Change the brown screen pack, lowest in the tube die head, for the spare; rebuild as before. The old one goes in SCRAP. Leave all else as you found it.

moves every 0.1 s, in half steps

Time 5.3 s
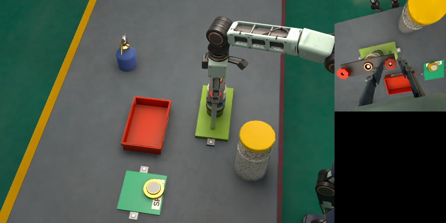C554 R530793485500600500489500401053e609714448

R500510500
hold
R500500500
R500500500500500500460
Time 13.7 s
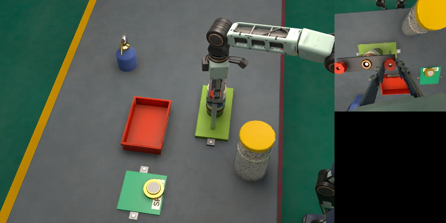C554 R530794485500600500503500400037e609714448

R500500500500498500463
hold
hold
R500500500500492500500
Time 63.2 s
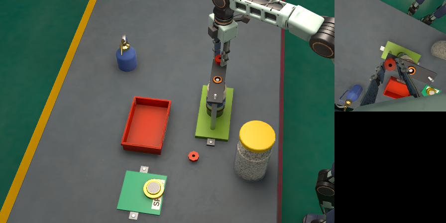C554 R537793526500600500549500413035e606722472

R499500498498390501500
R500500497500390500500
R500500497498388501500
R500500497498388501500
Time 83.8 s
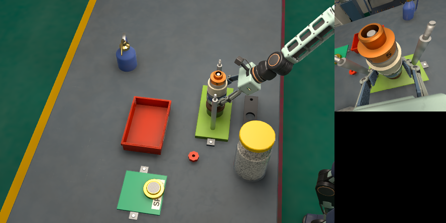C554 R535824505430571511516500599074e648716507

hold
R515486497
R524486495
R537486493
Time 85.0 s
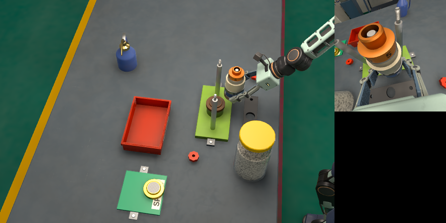C554 R553825512431571511516500599074e665716512

R527498579e530516511
R524504591e523522515
R518510593
R512516592502502503500
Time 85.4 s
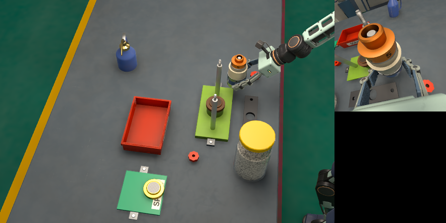C554 R557829531431571511516501599074e670720516

R505520583
R500524572
R494524561
R494522549
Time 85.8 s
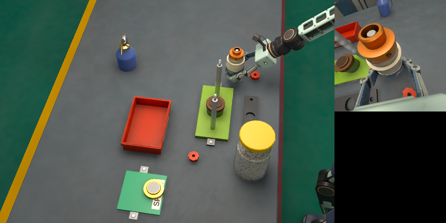C554 R557837547431571511516500599074e668729523

R493518535
R496514522
R498512511
R502512503
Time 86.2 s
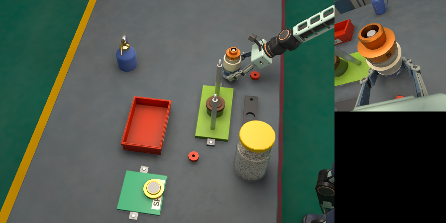C554 R554845555431571511516500599074e666737527

R504512499
R505506496
R503500498
R505494496
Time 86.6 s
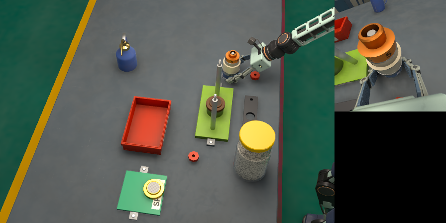C554 R554849555430571512517500599074e666741529

hold
hold
R505492496
R500500497500500500515
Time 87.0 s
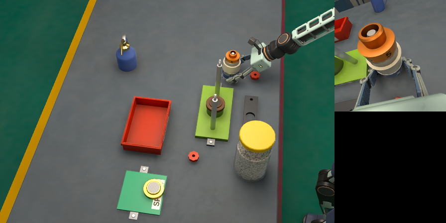C554 R554849555430571512517500599074e666741529

hold
hold
hold
R504502499
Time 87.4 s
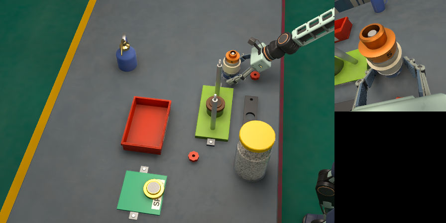C554 R554849555430571512517500599089e666741529

R516498498
R531496495
R553490491
R569486487500498500494
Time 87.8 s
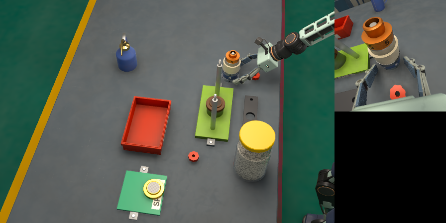C554 R563847553430571512517500599089e672740528

R572476480
R557462469
R531448451
R506444434
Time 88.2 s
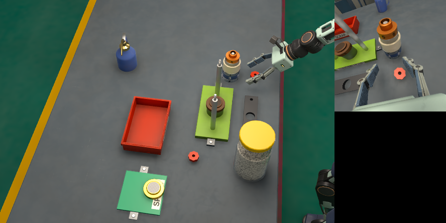C554 R573838545430571512516500599083e685732523

R485458415
R473476404e488478487
R463486398e476492498
R459492402e461496501
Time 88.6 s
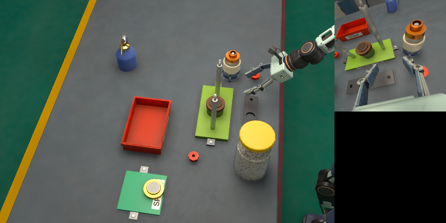C554 R567833524430571512516500599083e682725519

R450494407
R443494408
R444494419
R449496436e436504500
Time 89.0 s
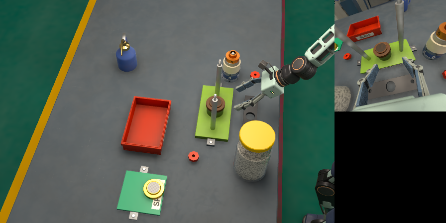C554 R555832506430571512516499599083e668724519

R456500463e450508502
R463502487e462508503
R478502501e481504501
Re496502501
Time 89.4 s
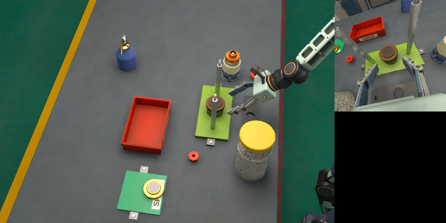C554 R549833503430571511516500599083e659725519

hold
hold
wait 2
R500502500
R498502501
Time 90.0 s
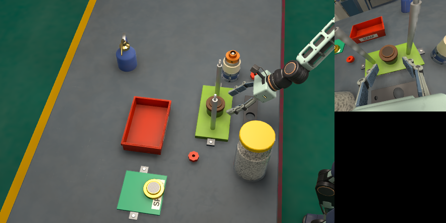C554 R549833503430571511516500599083e659726519

R498502501
hold
hold
hold
R491500501
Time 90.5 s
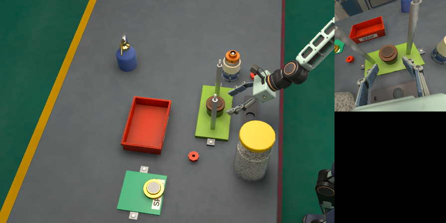C554 R549833503430571511516500599083e659726519

R478502504
R464506504
R455506506
R455506506e462510498
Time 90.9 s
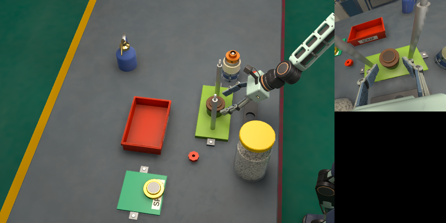C554 R542834504430570511516500599083e653727519

R459504505e466510497
R471504504e476508498
R481502504e483506497
R490500503e493502500
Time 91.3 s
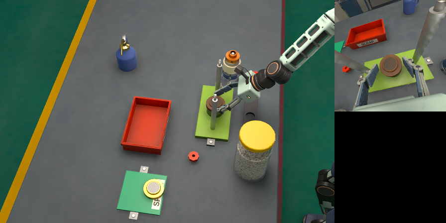C554 R535835505430571511516500599083e647729518

R497500500e497502500
Re500502500
R500500500500500500460
R500498500500500500460
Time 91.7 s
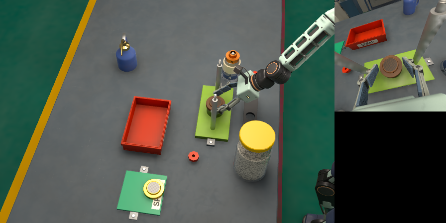C554 R535835505430570511516500599083e647729518

R500500500500500500460
R500500500500500500460
R500500500500500500490
R500500500500500500490
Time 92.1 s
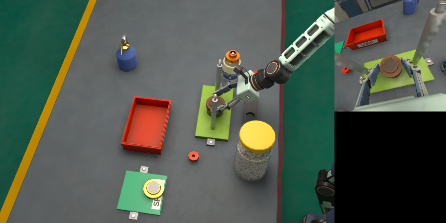C554 R535835505430570511516500599074e647729518

R500498500500500500490
R500492500
R500482500
R500472500
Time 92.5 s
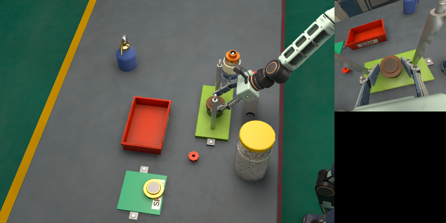C554 R534834505431571511516500599074e647727517

R500466500
R502474499
hold
hold
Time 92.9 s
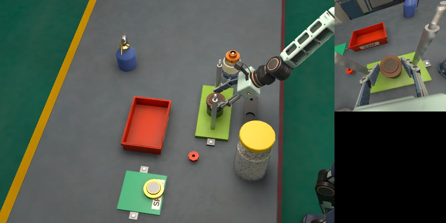C554 R535829505430570511516500599074e648723514

hold
R516494498e515498504
R532486497e529488499
R545470494e544468486
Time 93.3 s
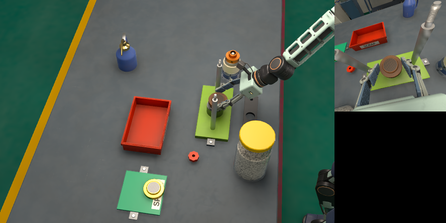C554 R538828505430570512516500599074e651722514

R550452494e551448465
R536428501e546424430
R519408509e530406392
R507398513e513402360
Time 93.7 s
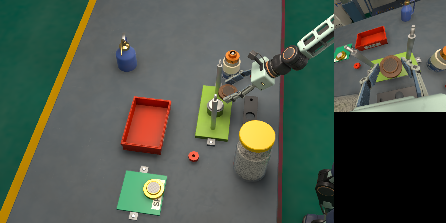C554 R546814505430571511516500599074e660707500

R501394514e497412339
R498390514e489434341
R490386510e494458369
R480394502
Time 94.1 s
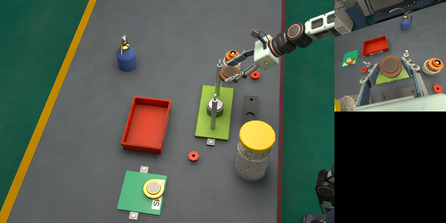C554 R545791507430571511516500599074e659692468

R464406494500502500500
R439434480
R418460468
R406492459501504502500
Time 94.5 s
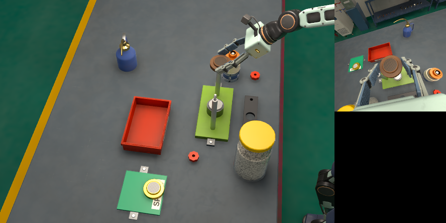C554 R534775504431571511516500599074e656692463

R403514454
R404528449
R405534450500502503500
R408542455500504500500
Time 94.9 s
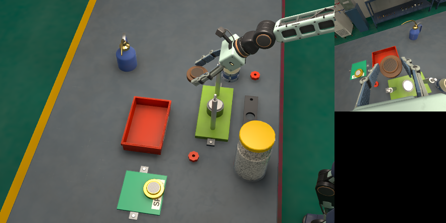C554 R516779495431571513518500598074e640696465

R409548460500506500500
R410556464501506502500
R416560469500506503500
R421566476500508503500
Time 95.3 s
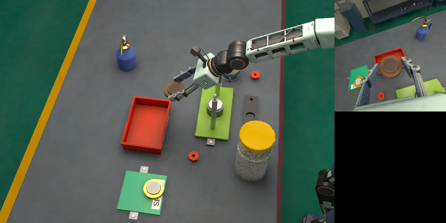C554 R493791486431571516522500597074e620706459

R424574483501510502500
R427582488501512502500
R432586495498512501500
R434588498498512501500
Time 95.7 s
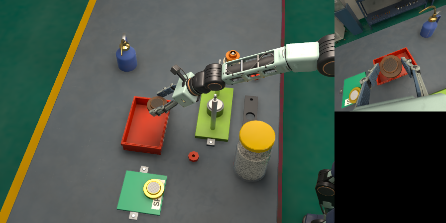C554 R477807483433571521530500595074e602721452

R437590501501514502500
R443588499501512502500
R454582498500510503500
R474564504
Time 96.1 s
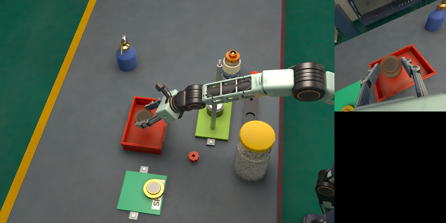C554 R465825482435571527538499592074e589741446

R491546504
R501524504
hold
hold
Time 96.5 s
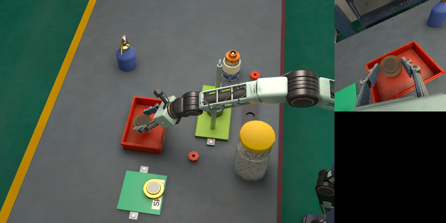C554 R463832483434570528539500592074e587746446

hold
R501514504
R497530507
R497550510
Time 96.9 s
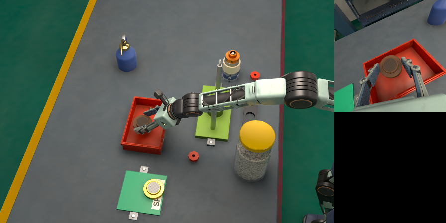C554 R463836484435571527539500592074e586748447

R497558507
R499552506
R500540503
R500526500
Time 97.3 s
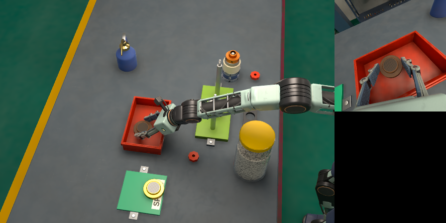C554 R462846485434570527539500592074e584756447

R502520499
R504518499
hold
hold
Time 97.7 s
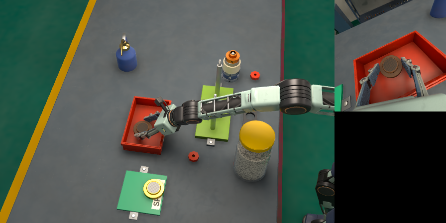C554 R462846485433569528539500592074e584757447

R504510499
R503504500499500496510
R502502499499500496509
R502502499
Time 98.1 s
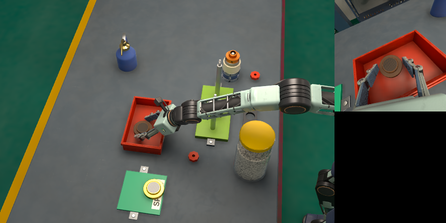C554 R462846485435570528539500592083e584756447

hold
R502496499
R500484500
R500468500
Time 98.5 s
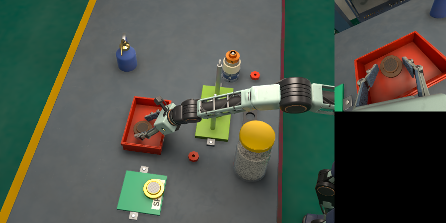C554 R463844485435571528539500592083e584755447

R502448496
R505434486
R512438462
R520452436
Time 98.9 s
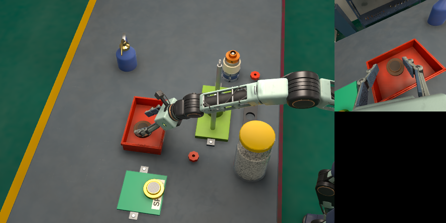C554 R464833481435570527539500592083e587746444

R528468416
R531474406500498500500
R534486404500496500500
R537498404502494499500
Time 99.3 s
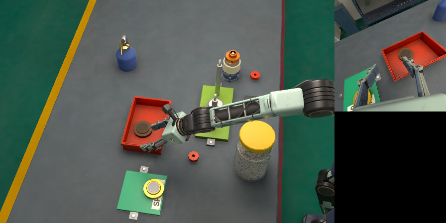C554 R472827459434570526537500593083e593737430

R540512405502490499500
R541522404500488500500
R542526408500490500500
R542530408502492499500
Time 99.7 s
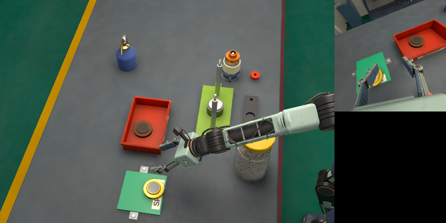C554 R481832438432570521529500596083e600734416

R541532406500494500500
R538530413499496498500
R526526430
R513524449500498500500
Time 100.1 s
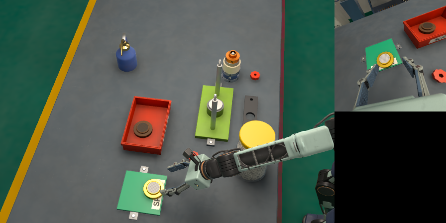C554 R488838421432571519527500596083e606737402

R495524472
R483518493
R487512502
hold
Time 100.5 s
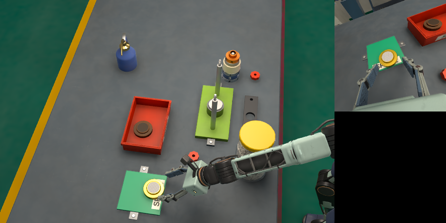C554 R485841419431571518526500597083e604741400

R500500500
hold
R497500500500500500504
R487504499
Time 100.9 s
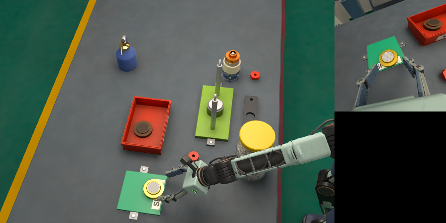C554 R485841419431570518526500597087e604741400

R474508499
R462516503
R456522507
R464520509
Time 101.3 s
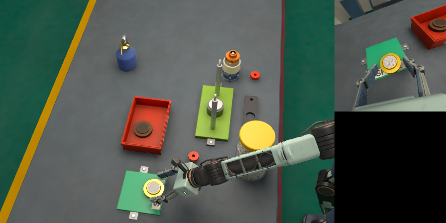C554 R477845420432571519526500597087e599748403

R476512505
R490506503
hold
R500500500
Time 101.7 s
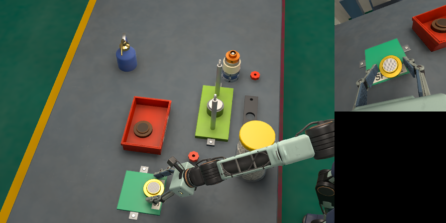C554 R474846420431570518526500597087e597751405

R502498499500500500460
R502500499500500500460
R500500500500500500460
R500500500500500500460
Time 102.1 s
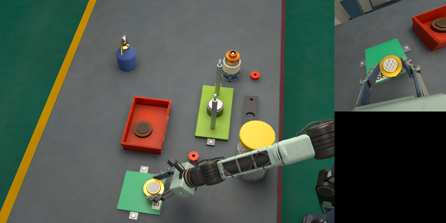C554 R475846420431570518526500597074e597751405

R500500500500500500490
R500500500500500500490
R500498500500500500490
R499492498
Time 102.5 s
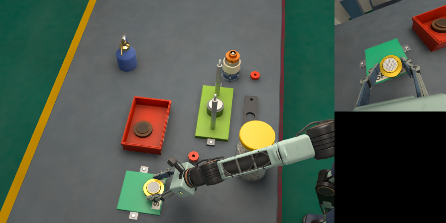C554 R475846420432571518526500597073e597750405

R499482498
R500476500
R500478500
R500486500
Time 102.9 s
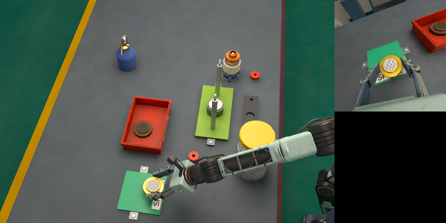C554 R474842420432571518526500597073e597748405

hold
hold
hold
R508488504
R517472510
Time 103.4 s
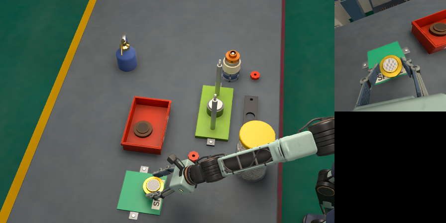C554 R475841421432571518526500597073e598746405

R529446516
R541430522
R548418529
R552412531
